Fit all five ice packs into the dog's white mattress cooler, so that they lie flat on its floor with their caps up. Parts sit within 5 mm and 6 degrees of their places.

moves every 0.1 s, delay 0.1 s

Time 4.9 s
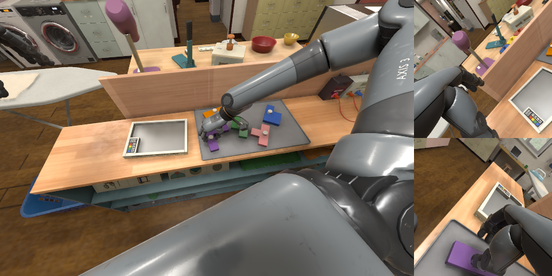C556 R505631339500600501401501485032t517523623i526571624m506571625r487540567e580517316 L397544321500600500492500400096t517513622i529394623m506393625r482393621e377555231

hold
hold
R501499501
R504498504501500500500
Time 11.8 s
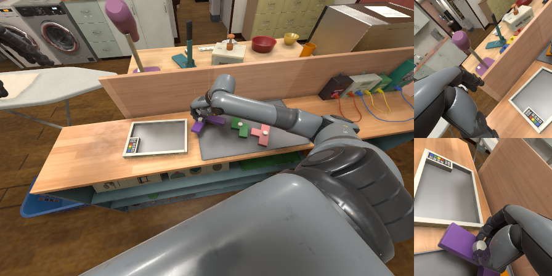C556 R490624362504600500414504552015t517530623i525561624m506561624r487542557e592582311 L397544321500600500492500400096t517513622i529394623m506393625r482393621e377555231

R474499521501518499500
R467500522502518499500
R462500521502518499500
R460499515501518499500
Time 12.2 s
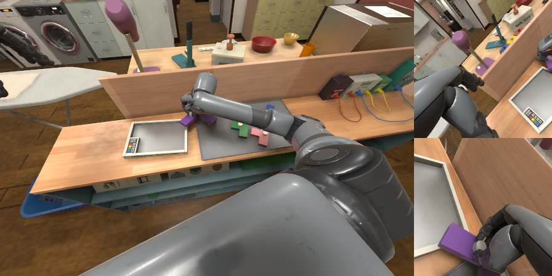C556 R478624372506600500432504573015t517530623i525561624m506561624r487542557e576588317 L397544321500600500492500400096t517513622i529394623m506393625r482393621e377555231

R461499507501518499500
R467499499502518499500
R475500494502518499500
R481501493502518499500
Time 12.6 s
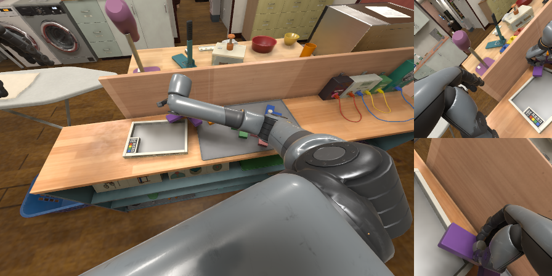C556 R462624374507600500455504589015t517530623i525561624m506561624r487542557e556592321 L397544321500600500492500400096t517513622i529394623m506393625r482393621e377555231

R484503492502518498500
R486504492502518498500
R489505491501518499500i499483493m500482490r500501500
R490506491501517499500
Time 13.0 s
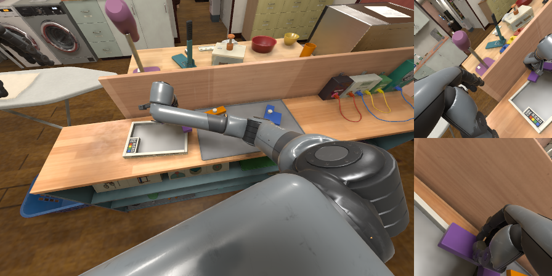C556 R455626370509600500482502598015t517530623i525561624m506561624r487542557e543594320 L397544321500600500492500400096t517513622i529394623m506393625r482393621e377555231

R492509492502516499500
R494512494501512499500e485501496
R497512496501508499500
R499507498
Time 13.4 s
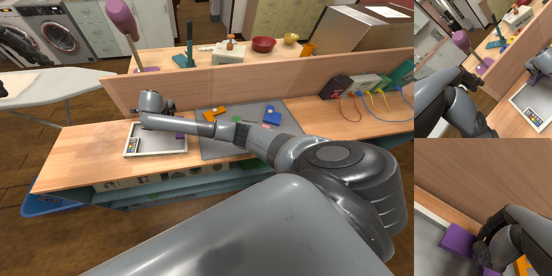C556 R452630367510599500504500600015t517530623i525561624m506561624r486543557e534595318 L397544321500600500492500400096t517513622i529394623m506393625r482393621e377555232

hold
R500499500499500500500
hold
hold
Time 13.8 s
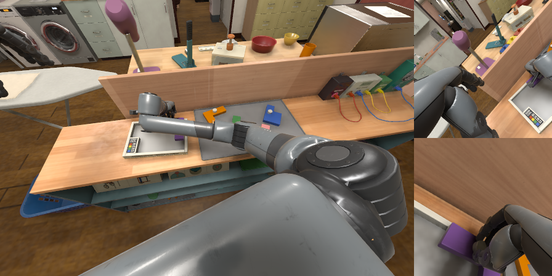C556 R452631367510599500506500600015t517530623i525561624m506561624r486543557e533595317 L397544321500600500492500400096t517513622i529394623m506393625r482393621e377555231

R500500499
R500502499
R500504498499500499500
R500504499
R500504500
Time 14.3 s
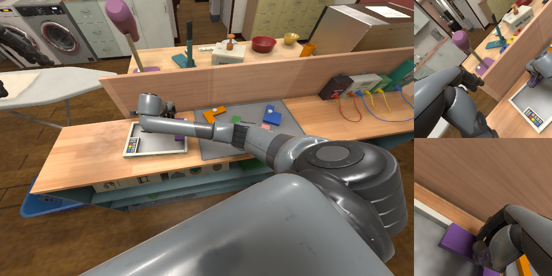C556 R452633367511599499506500600015t517530623i525561624m506561624r486543557e533596317 L397544321500600500492500400096t517513622i529394623m506393625r482393621e377555231

R500505500
R500505499
R501504500
R501504501
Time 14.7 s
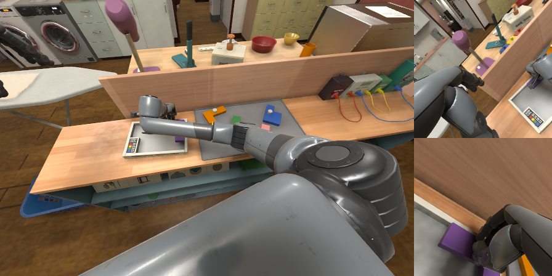C556 R452635367511599499506501600015t517530623i525561624m506561624r486543557e532596316 L397544321500600500492500400096t517513622i529394623m506393625r482393621e377555231

R502505501
R501505501
R501504501
R501504501
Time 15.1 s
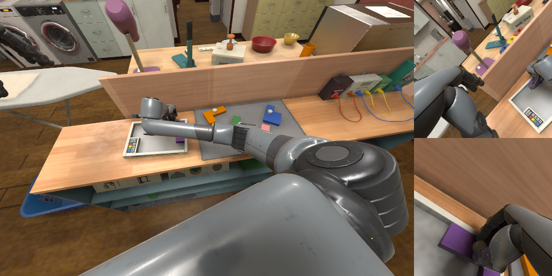C556 R452637367511599499506501600015t517530623i525561624m506561624r486543557e533597316 L397544321500600500492500400096t517513622i529394623m506393625r482393621e377555231

hold
R501501500
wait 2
Rt502521493i499490497m500488494
Rt500504499i500498499m500498499
R500500500t500499500i500501500m500501500
Rt500499500i500501500m500501500
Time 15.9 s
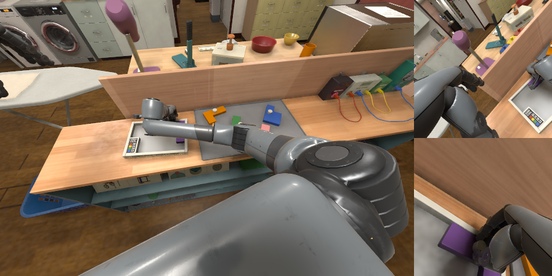C556 R452638368511599499506500600016t517529623i525562624m506561624r486543557e533597316 L397544321500600500492500400096t517513622i529394623m506393625r482393621e377555232

Rt500499500i500502500m500502500
R500498500t500498500i500502500m500502500
R501488500t500494500i501508500m500508500r500499503
R504476501t500495500i501508500m500509500r500499505
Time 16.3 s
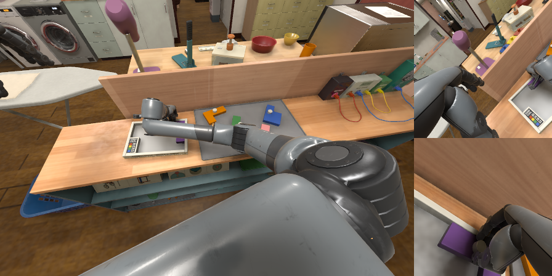C556 R452638367511599499506501600021t517526623i525564624m506564625r486543557e533597316 L397544321500600500492500400096t517513622i529394623m506393625r482393621e377555232

R520474503500501500500t500497500i500505500m500505500r500499505
R538479506500502500500r500499505e533500506
R550490508500503500500t500501500r500499504
R554497509500503500500r500499504
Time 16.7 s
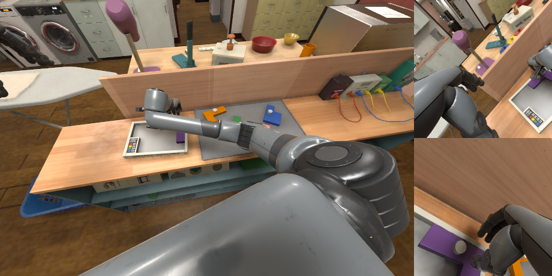C556 R461628369511599499507500600033t517522623i526571624m506571625r487542563e541596318 L397544321500600500492500400096t517513622i529394623m506393625r482393621e378555232

R555499510499505500500
R554500509499506499500
R554500509500507499500e539498492
R555500509500509499500e537496491
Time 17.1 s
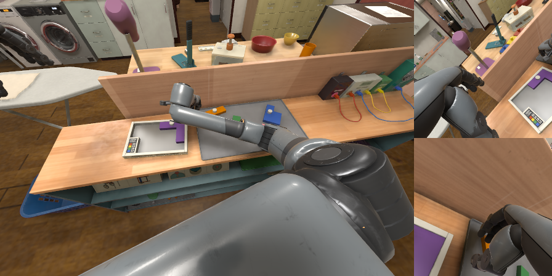C556 R485627373511599497514501599032t517523623i526571624m506571624r487541566e559598315 L397544321500600500492500400096t517513622i529394623m506393625r482393621e377555232

R555500510499510499500e533496489
R554500510499511499500e530496489
R554500509499512499500
R554500509499512499500
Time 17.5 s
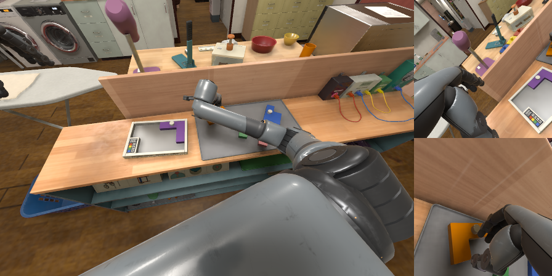C556 R509628378511599495529501596032t517523623i526571624m506571624r487541566e575596311 L397544321500600500492500400096t517513622i529394623m506393625r482393621e377555231

R554500509499513499500
R555500509499514499500
R555500510499515498500e519492491
R554500510499515498500e517491494
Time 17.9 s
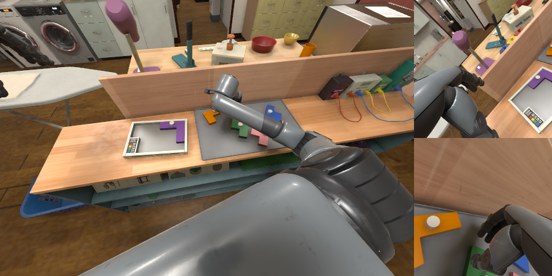C556 R534628382510599491547503588032t517523623i526571624m506571624r487541566e585595305 L397544321500600500492500400096t517513622i529394623m506393625r482393621e377555232

R554500510499516498500e514493494
R554500509499517498500e511494495
R555499509499517497500e509493497
R555500510499517497500e507493499
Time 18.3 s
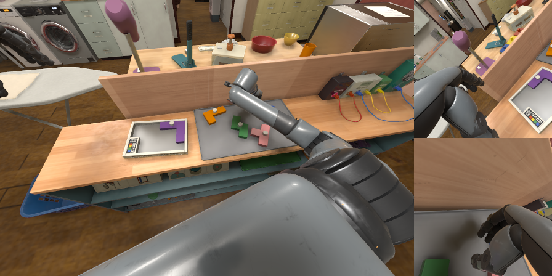C556 R558628387510599487567503574032t517523623i526571624m506571624r487541566e592591303 L397544321500600500492500400096t517513622i529394623m506393625r482393621e377555231

R554501510499517497500e505493502
R552504509499517497500e503494503
R539510507499513497500e500497503
R525515504500508498500
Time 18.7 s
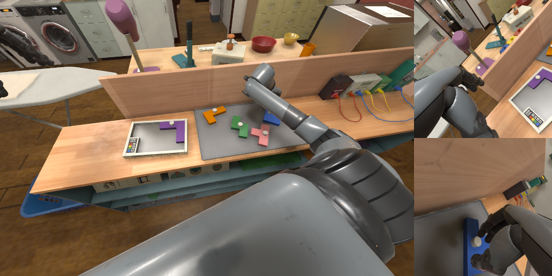C556 R582628391510598482584501554032t517523623i526571624m506571624r487541566e594588303 L397544321500600500492500400096t517513622i529394623m506393625r482393621e377555232

R512511502500504499500
hold
hold
R499500499
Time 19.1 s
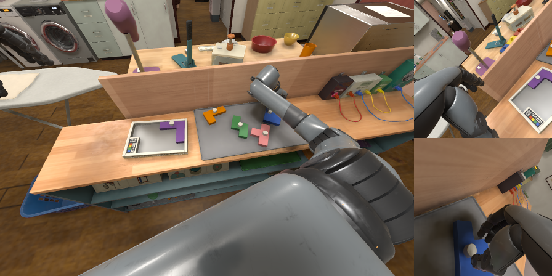C556 R589633392510598481588500547032t517523623i526571624m506571624r487541566e594588304 L397544321500600500492500400096t517513622i529394623m506393625r482393621e377555232

R499501499
R499507500
R499513500t500502500i500499500m500497500
R499515499t500504500i500496500m500495500
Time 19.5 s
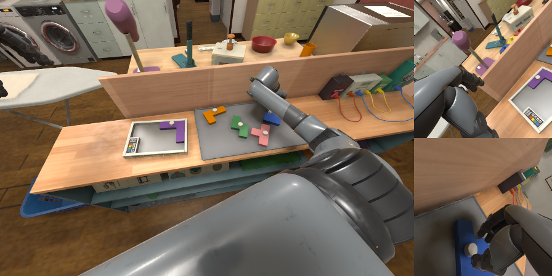C556 R588634392510598481588500547032t517523623i526571624m506571624r487541566e593589304 L397544321500600500492500400096t517513622i529394623m506393625r482393621e377555232

R499514499t500504500m500495500
R500509500t500504500i500496500m500495500
R500503500t500504500i500496500m500495500
Rm500495500
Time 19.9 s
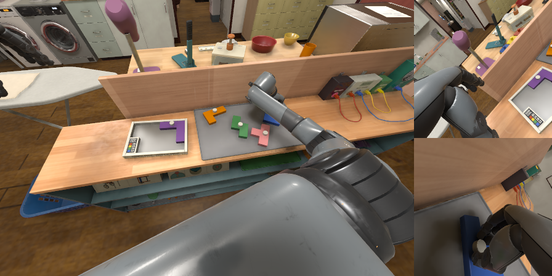C556 R588639392510598481588500547023t517527623i525567624m506565625r487541566e592591303 L397544321500600500492500400096t517513622i529394623m506393625r482393621e377555232

Rt500498500i500496500m500499500
Ri500496500
Ri500496500
Ri500495500m500501500
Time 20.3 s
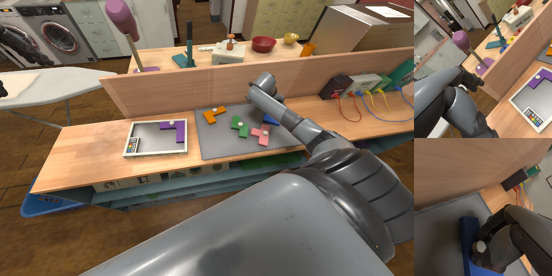C556 R588639392510598482588500547021t517525624i525564625m506563625r487541566e592591303 L397544321500600500492500400096t517513622i529394623m506393625r482393621e377555232

R500501500i500495500
R500497500i499494500
R500491500i499494500
R500483500t501509499i500496499m500496499
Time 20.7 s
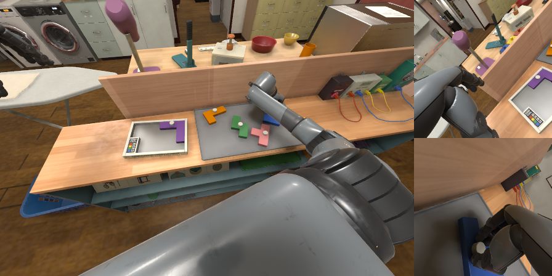C556 R588639392510598481588500547022t517524624i525560625m506564625r487541566e592590303 L397544321500600500492500400096t517513622i529394623m506393625r482393621e377555232

R500478500t502521494i499491496m500491496r500500498
R500480500t503532489i499486493m500486494r500500497
R499485500t504535485i498480490m500486493
R500493500t505533486i498478490r500500497
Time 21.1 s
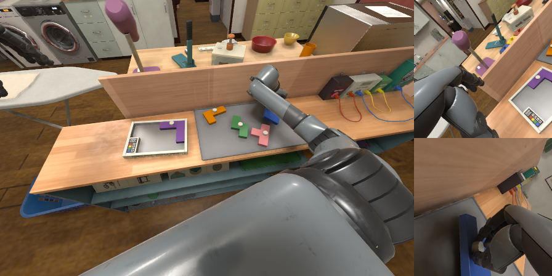C556 R588631392510598481588500547015t516529623i525561625m506559624r487541565e594589304 L397544321500600500492500400096t517513622i529394623m506393625r482393621e377555232

R500497500t506533486i498477490m500483491r500500497
Rt507533486
Rr500500497
hold
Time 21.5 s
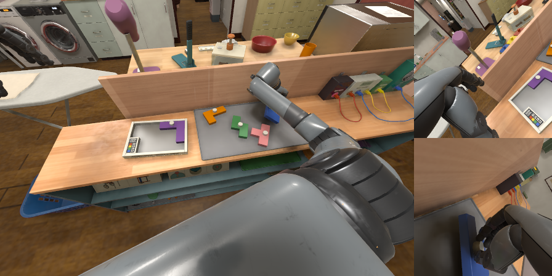C556 R588630392510598481588500547014t514530623i525560625m506560624r487541561e594588304 L397544321500600500492500400096t517513622i529394623m506393625r482393621e377555231

hold
R497493499500497501500t508533486r500501498
R494488498500493502500
R490489497500488503500e510494493
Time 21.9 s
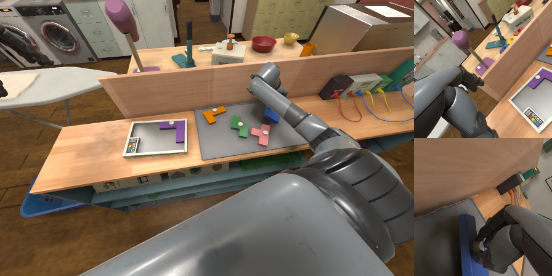C556 R587629392509598481587501549014t514530623i525560625m506560624r487541559e594588303 L397544321500600500492500400096t517513622i529394623m506393625r482393621e377555231

R485492496500484504500r500501499e512494490
R483495495500482504500
R483497495500481504500
R482499495500481505500
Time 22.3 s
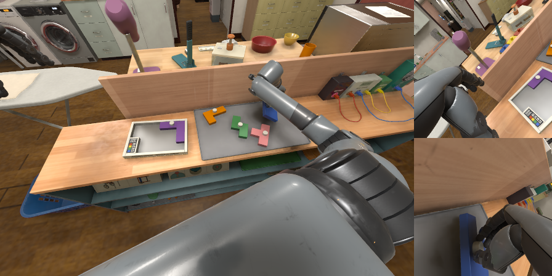C556 R582625390508598484574505567014t515530623i525560625m506559624r487542557e599586300 L397544321500600500492500400096t517513622i529394623m506393625r482393621e377555231

R481499495500482505500
R480499495500482504500
R480499495501482504500
R479499494501481504500
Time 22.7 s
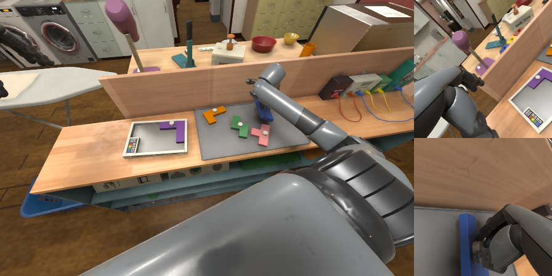C556 R573625388506599486552509585014t515530623i525560625m506559624r486542557e602586295 L397544321500600500492500400096t517513622i529394623m506393625r482393621e377555231

R478499494501481504500
R477499494501482504500
R476499493501482504500
R475499493501481504500e505497495
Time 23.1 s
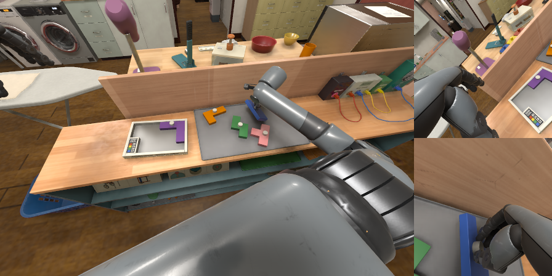C556 R563625386504599489525510596014t515530623i525560625m506559624r486542557e604586291 L397544321500600500492500400096t517513622i529394623m506393625r482393621e377555231

R474499492501481504500e504496496
R473499492501482503500
R471499492501482503500t508534486m500483490
R469499491502481504500
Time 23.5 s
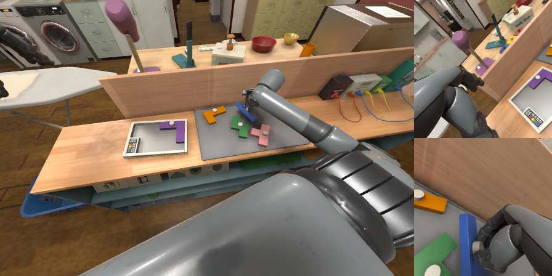C556 R552626383502600491496509600014t515530623i525560625m506559624r486542557e606586289 L397544321500600500492500400096t517513622i529394623m506393625r482393621e377555231

R467498491502481504500
R465499490502482503500
R462499489502481503500
R459499489502481503500
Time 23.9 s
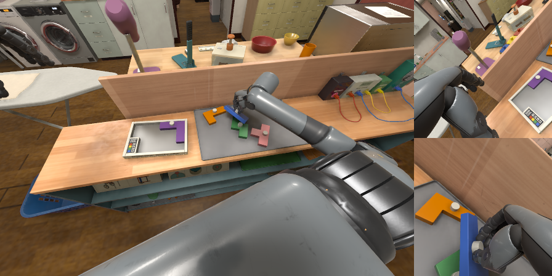C556 R537626378499600494467505594014t518529623i525560625m506559624r486542557e605586290 L397544321500600500492500400096t517513622i529394623m506393625r482393621e377555231

R457499488502481502500
R454499487502482502500
R452499487502482503500
R450499486502481503500
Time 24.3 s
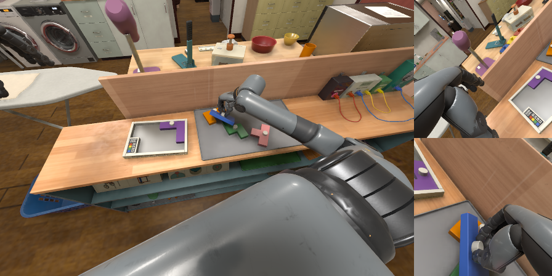C556 R518626373497600497441501581014t518529623i525561625m506559624r486542557e601588295 L397544321500600500492500400096t517513622i529394623m506393625r482393621e377555231

R449499486503481502500
R448499487503481502500t504534486
R448500487502481502500
R450500487502482503500
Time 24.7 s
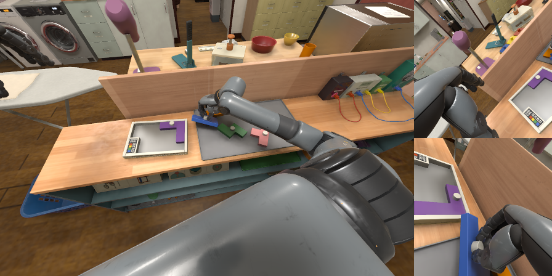C556 R495625367495600499420496560014t519529623i525561625m506558624r486542557e592591304 L397544321500600500492500400096t517513622i529394623m506393625r482393621e377555231

R453500489503482503500
R455500489503481502500
R458500490503481502500
R460500492503481502500
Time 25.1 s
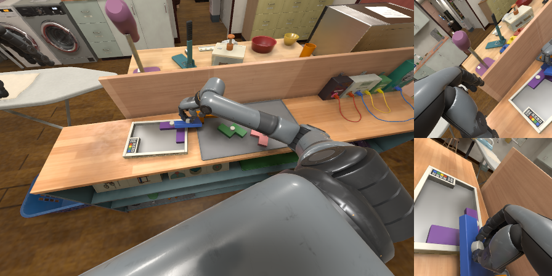C556 R474626362492600502406492534014t518529623i525561625m506558624r486542557e579593312 L397544321500600500492500400096t517513622i529394623m506393625r482393621e377555231

R462500492503481502500t502531488i498478491m500485492r500501499
R465500493503482501500t500523492i498481493m500489494
R468500494503482501500
R469500494504481501500
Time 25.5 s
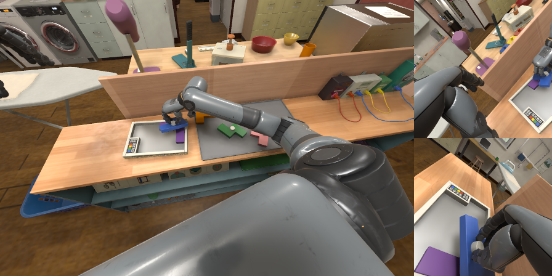C556 R457625358490599504401490506014t519529623i525561625m506558623r486543556e566592319 L397544321500600500492500400096t517513622i529394623m506393625r482393621e377555231

R471500494504481501500t501526491m500488493
R473499495503482501500t502529489i498479491m500486492
R474498496504482501500t503532487i498478490m500484491
R475499496504481500500t505534486i498477490m500483490
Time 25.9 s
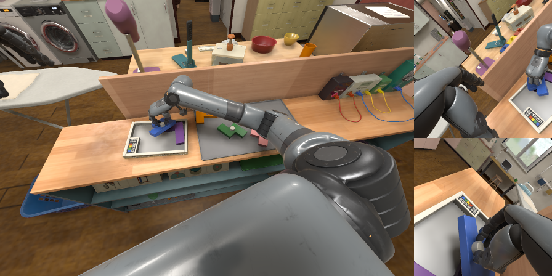C556 R444626355487599507403489477014t516529623i525560625m506559624r486543556e554589324 L397544321500600500492500400096t517513622i529394623m506393625r482393621e377555231

R476499496504481500500
R477499497504482500500
R478500497505482500500
R479501497505482500500
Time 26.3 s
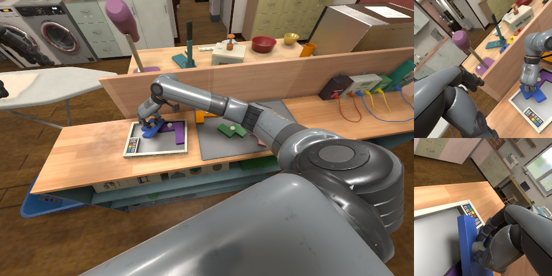C556 R433626354485598509414491449014t515529623i525560625m506559624r486543556e540584327 L397544321500600500492500400096t517513622i529394623m506393625r482393621e377555231

R480502497505482500500
R481504498505482500500
R483507498505483499500
R487511498504487499500
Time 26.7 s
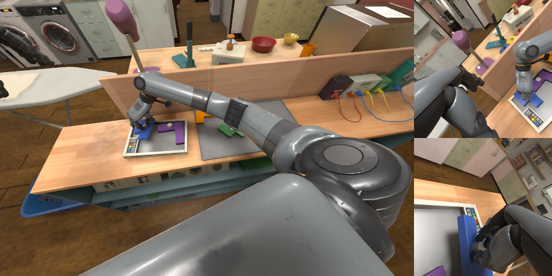C556 R424627352482598511432496427014t515529623i525560625m506559624r486543556e525579326 L397544321500600500492500400096t517513622i529394623m506393625r482393621e377555231

R492512499503491499500
R496507499
hold
R501499499
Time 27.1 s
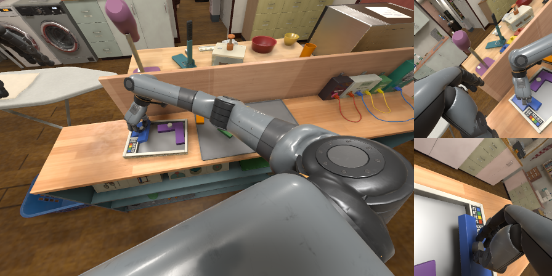C556 R420632352482597513443500418014t516529623i525560625m506559624r486543556e515576323 L397545321500600500492500400096t517513622i529394623m506393625r482393621e377555231

hold
R500499499501500501500
R501500498504502503500
R502501496507504505500
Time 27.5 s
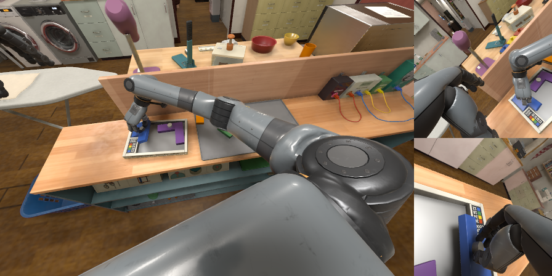C556 R420632352481597514443500418014t516529623i525560625m506559624r486543556e516576323 L397544321500600500492500400096t517513622i529394623m506393625r482393621e377555231

R503501497506503504500
Rt507534486m500482489
R500502500
R499504500
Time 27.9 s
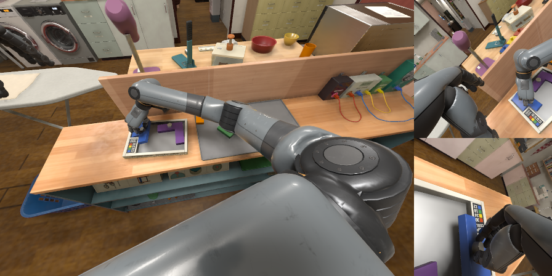C556 R420632351477595522439504421014t515529623i525559625m506559624r486543556e522580324 L397544321500600500492500400096t517513622i529394623m506393625r482393621e377555231

R500505499
R501504499
R500505500
R499506500
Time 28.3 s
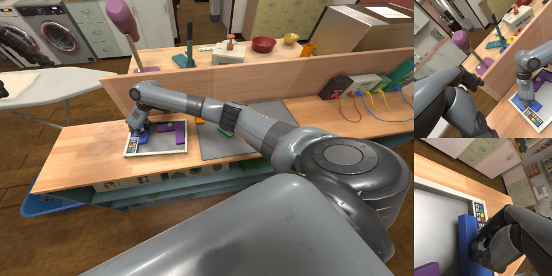C556 R420634351477595521439503420014t516528623i525559625m506558624r486543556e522581324 L397544321500600500492500400096t517513622i529394623m506393625r482393621e377555231

R499506501
R499506501
R499506501
R499506501m500484491
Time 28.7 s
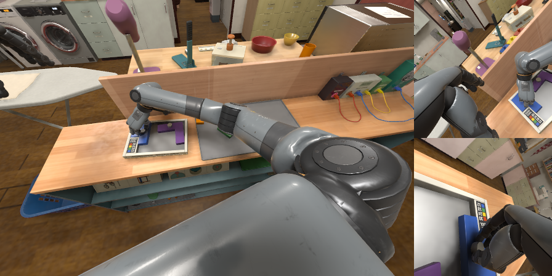C556 R420637351477595521440503420015t517527624i525559625m506558623r486543556e521582323 L397544321500600500492500400096t517513622i529394623m506393625r482393621e377555232

R499505501
hold
hold
Rt505537484i498480491m500485492
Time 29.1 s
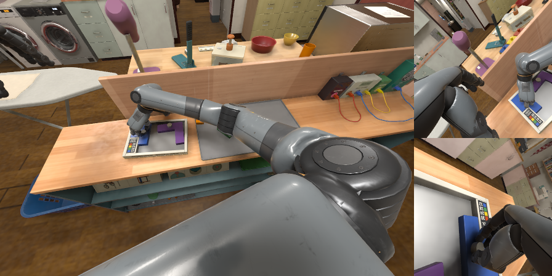C556 R419638351476595521440503420015t518527624i524558625m506557622r486543556e521582323 L397544321500600500492500400096t517513622i529394623m506393625r482393621e377555232

hold
R498503501
R498505501
hold
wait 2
